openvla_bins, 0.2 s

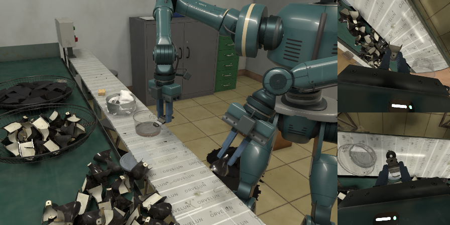R -14 15 952, 0 92 39, 68 29 -67, 30. L 140 106 677, -47 84 26, 77 54 -35, 19. Camera 1278, 1 -91 -42

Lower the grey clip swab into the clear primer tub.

110 115 152 130 148 133 0 128 128 128 128 128 128 1
